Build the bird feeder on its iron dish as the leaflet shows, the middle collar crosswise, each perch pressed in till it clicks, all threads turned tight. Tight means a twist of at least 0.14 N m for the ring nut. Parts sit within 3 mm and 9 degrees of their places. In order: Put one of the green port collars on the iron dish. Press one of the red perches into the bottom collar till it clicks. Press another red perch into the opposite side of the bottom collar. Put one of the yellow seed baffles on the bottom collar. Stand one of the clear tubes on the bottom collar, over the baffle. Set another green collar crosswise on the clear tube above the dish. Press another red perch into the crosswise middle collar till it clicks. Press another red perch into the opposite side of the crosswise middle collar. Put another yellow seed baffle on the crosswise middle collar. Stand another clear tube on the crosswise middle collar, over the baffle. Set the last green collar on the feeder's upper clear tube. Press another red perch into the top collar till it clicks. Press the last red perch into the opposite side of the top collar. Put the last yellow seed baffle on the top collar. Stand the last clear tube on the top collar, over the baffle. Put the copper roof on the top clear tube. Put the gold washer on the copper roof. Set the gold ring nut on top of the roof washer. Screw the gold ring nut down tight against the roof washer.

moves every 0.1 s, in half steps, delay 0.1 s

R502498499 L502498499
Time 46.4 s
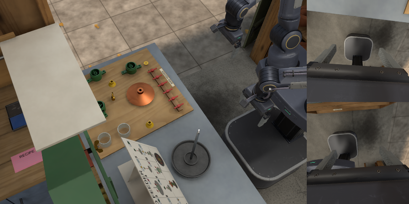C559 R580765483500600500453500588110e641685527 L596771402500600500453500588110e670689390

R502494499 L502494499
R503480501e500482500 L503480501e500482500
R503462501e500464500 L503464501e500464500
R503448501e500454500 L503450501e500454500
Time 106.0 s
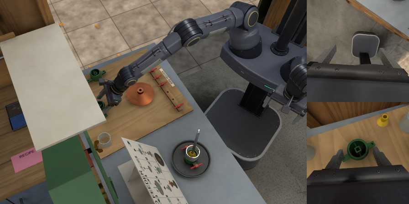C559 R434815438438577482472500596077e534728471 L616754391500600500422500563110e683668425

R496506500500500500460
R500502500500500500460
hold
R502498499500500500460
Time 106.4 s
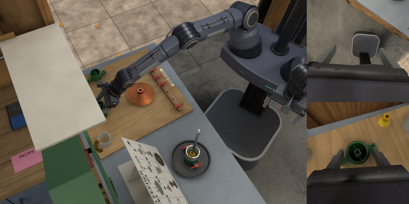C559 R432818437439577482472500596067e532732471 L617754391500600500422500563110e683668425

R503498501500500500490
R503498501500500500490
R505498502500500500490
hold
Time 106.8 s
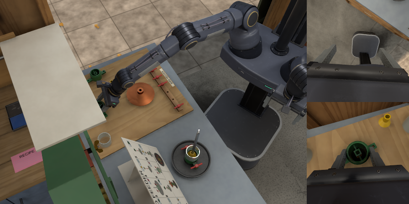C559 R432818437439577482472500596057e532732471 L617754392500600500422500563110e683668425

hold
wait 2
R503484501
R504466499
R512440493499496503500
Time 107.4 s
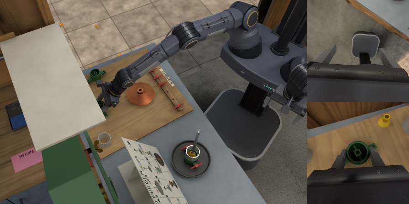C559 R432816437439577482472500596057e532731471 L616754391500600500422500563110e683668425

R525426486501492502500
R546420474500482500500
R564428461500474500500
R578432451500468500500
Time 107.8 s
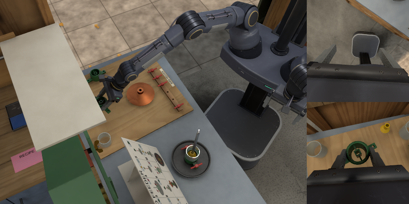C559 R439802433440577476463500593057e536718473 L617754391500600500422500563110e683668425

R583436447500466500500
R583436447500466500500
R585436447500466500500
R587434448499466498500
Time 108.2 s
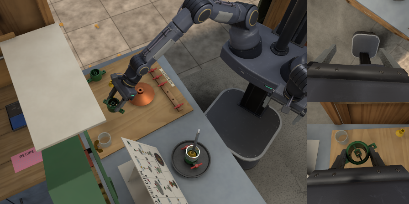C559 R455789422447576463442500582057e541702479 L616754391500600500422500563110e683668425

R585436448499466498500
R587434448500464500500
R584438451500466500500
R585436448500466500500
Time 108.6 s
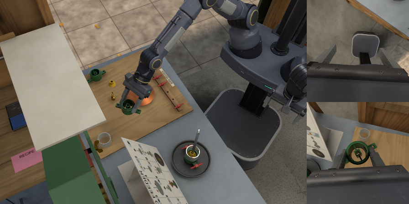C559 R473776412458576451424500565057e547691486 L617754392500600500422500563110e683668425

R587434448500466500500e522474513
R588436450500466500500e521478509
R586436450500466500500
R584436451500466500500
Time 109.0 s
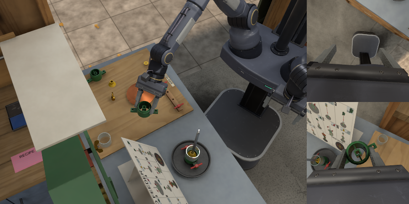C559 R490763401471576442410500545057e552684490 L617754391500600500422500563110e683668425

R588434450500466500500
R589436451500466500500
R587438452500466500500
R589440451500468500500
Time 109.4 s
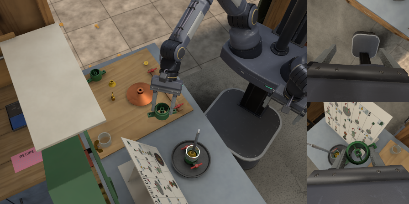C559 R508750391486577437402500521057e556681492 L617754391500600500422500563110e683668425

R590448449500472500500
R593468447500478500500
R592486448499486498500
R581500454
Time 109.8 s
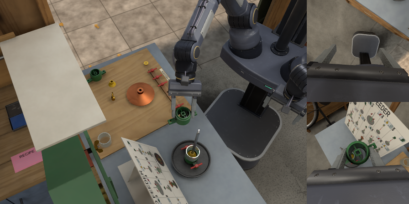C559 R527741380498577436400500503057e559680489 L617754391500600500422500563110e683668425

R565504463
R546506476
R531504486
R515500494
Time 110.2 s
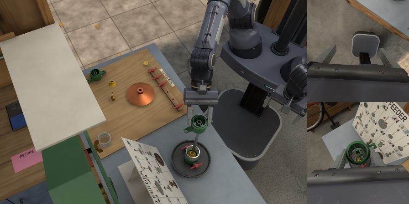C559 R538742373499577436400501502057e563680484 L617754391500600500422500563110e683668425

hold
hold
R503510501501498502500
R503520501
R503528501
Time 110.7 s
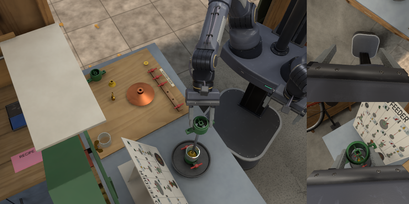C559 R539743373499577436400500501057e564680484 L617754392500600500422500563110e683668425

R504530500
R504532500
R503532501
R503532501
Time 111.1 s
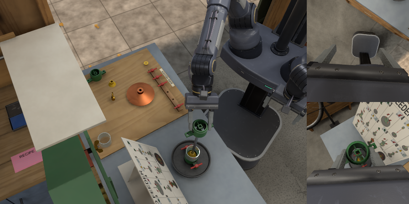C559 R539749373499577436400500501057e563681482 L617754391500600500422500563110e683668425

R504532500
R504536500
R503542501
R503556501
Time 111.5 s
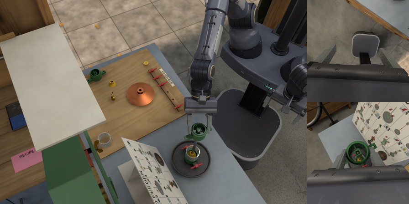C559 R539757373499577436400500501057e561683481 L617754392500600500422500563110e683668425

R503570501
R503580501
R503578501
R503578501
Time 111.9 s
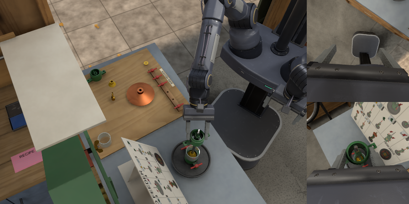C559 R539771373499577436400500501057e558687477 L617754391500600500422500563110e683668425

R503578501
R503578501
R502572499
R502554499
